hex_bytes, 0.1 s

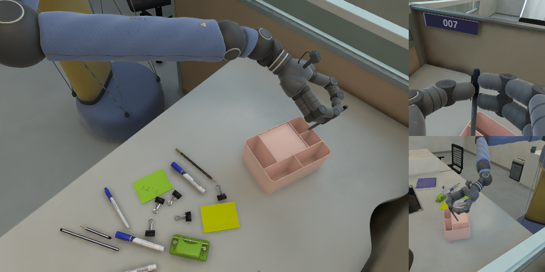R 343 581 451, 78 37 -51, -53 -5 -85, 2, tips 0 -14 159, 15 10 160, -15 11 160. Camera 817, 1 84 54, 100 -1 0

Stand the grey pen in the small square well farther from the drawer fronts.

7C37EF823803860806FFF800800800800800800800800800
